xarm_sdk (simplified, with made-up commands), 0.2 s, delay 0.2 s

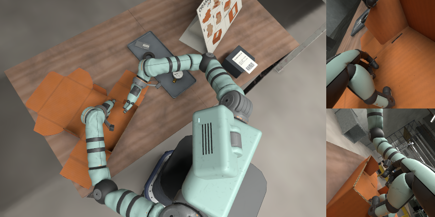R 471 -77 94, 14 47 -87, -10 88 46, 28, tips 10 12 91, 13 68 92, 5 37 62. L 550 -46 1, 0 0 -100, -16 99 0, 29, tips 13 -11 91, 13 -68 91, 5 -37 63. Base. Camera 251 250 1179, 7 -35 -93, -87 -49 12
right.set_servo_cartesian([471.4, -76.5, 94.3, 152.1, 10.0, -178.8])
right.set_gripper_position(298)
right.move_thumb(9.9, 11.5, 90.5)
right.move_index(13.4, 68.1, 91.6)
right.move_middle(5.3, 36.5, 62.5)
left.set_servo_cartesian([549.5, -46.5, 0.8, -179.8, -0.2, -170.9])
left.set_gripper_position(302)
left.move_thumb(12.7, -11.2, 90.5)
left.move_index(13.5, -68.3, 91.1)
left.move_middle(5.2, -36.6, 62.6)
base.move(0.0, 0.0, 0.0)

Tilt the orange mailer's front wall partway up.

right.set_servo_cartesian([398.7, -101.3, 102.3, 151.9, 10.1, -178.9])
right.set_gripper_position(320)
right.move_thumb(10.7, 9.2, 90.5)
right.move_index(12.8, 68.0, 91.4)
right.move_middle(5.3, 36.6, 62.8)
left.set_servo_cartesian([546.5, -33.4, 9.0, -180.0, -0.2, -171.9])
left.set_gripper_position(319)
left.move_thumb(14.9, -9.2, 91.3)
left.move_index(12.7, -68.0, 91.5)
left.move_middle(5.2, -35.9, 62.6)
